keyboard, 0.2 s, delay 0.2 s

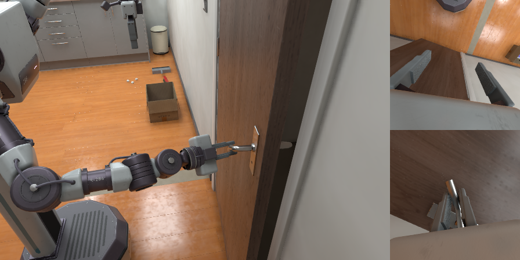R 107 533 629, 88 15 46, -21 -73 65, 19. L -236 318 1010, 0 100 0, -18 0 98, 104. Camera 1498, -2 59 81, 100 3 0

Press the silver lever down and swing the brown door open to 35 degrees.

R> a44 r9 w11 i6 e4 x18 L> d1 w1
